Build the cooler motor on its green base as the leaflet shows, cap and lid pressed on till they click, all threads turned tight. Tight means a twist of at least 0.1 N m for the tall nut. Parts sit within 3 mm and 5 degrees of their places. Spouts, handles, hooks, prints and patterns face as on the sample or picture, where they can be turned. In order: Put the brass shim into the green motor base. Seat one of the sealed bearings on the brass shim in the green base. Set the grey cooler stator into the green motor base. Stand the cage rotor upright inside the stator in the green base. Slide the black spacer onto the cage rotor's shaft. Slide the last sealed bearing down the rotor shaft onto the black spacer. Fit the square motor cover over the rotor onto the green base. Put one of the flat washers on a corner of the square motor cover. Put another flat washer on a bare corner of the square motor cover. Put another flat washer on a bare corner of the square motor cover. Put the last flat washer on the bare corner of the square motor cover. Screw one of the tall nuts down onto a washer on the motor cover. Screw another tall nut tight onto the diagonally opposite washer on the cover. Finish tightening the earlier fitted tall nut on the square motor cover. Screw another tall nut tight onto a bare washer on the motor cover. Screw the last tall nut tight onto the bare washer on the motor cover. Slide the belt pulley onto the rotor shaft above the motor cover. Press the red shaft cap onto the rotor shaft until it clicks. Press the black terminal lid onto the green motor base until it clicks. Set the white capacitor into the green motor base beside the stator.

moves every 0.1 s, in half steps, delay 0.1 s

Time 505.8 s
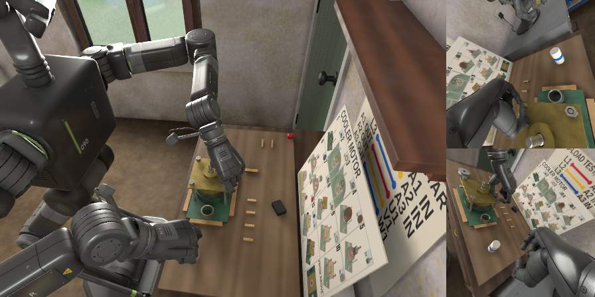C545 R473648318500600500589500546009t517530606i518565608m506543574r490540566l479539559e388606262 L498663373511599506455500589004t521467606i518442609m507455562r490458556l478458551e479608471

Lt500506501i499493499m500501502r500500501l500501501
Lt498506502i499494499m500501506r500502503
Lt497502500i499497499r500501506l500501504
Lt497498499m500500506r500501504l500501503
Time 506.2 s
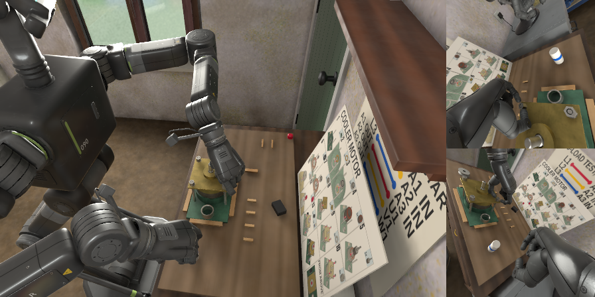C545 R473648318500600500589500546009t517530606i518565608m506543574r490540566l479539559e388606262 L498664373511599506455500589012t521472607i518436608m507456565r490459557l478459551e479608471

L499496502m500500506r500500503l501501506
L498486501i500501500r500500502e499488502
L498474501t499499500m500500504l501501504e499478498
L498468501r500500502l500500502
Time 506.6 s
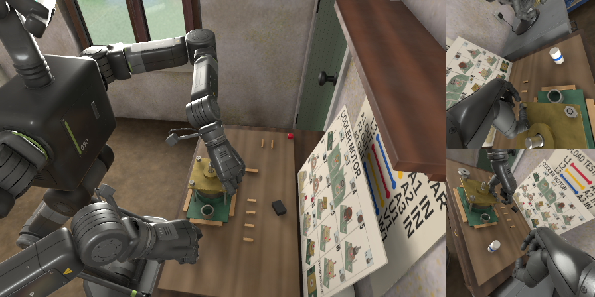C545 R473648318500600500589500546009t517530606i518565608m506543574r490540566l479539559e388606262 L498663373511599506455500589010t518470606i517435608m507456572r490460562l479461557e479607471

L499470502r500500502
L499480502r500500502l500500501
Lr500500502
hold
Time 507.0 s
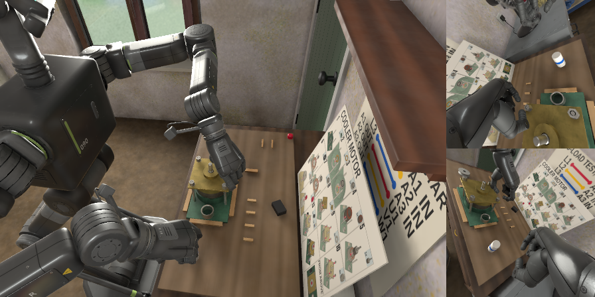C545 R473648318500600500589500546009t517530606i518565608m506543574r490540566l479539559e388605262 L498658373511599506455500589009t517470607i517436608m507456574r490460565l479461559e478604471

L499498502500502500500
hold
hold
L497498503
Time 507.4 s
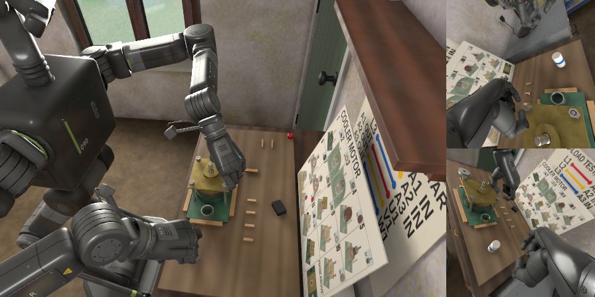C545 R473648318500600500589500546009t517530606i518565608m506543574r490540566l479539559e388605262 L498658373511599506456500590009t517470607i517436608m507456574r490460566l479461560e478604471

L497494503
L497484503
L499480502
hold
hold
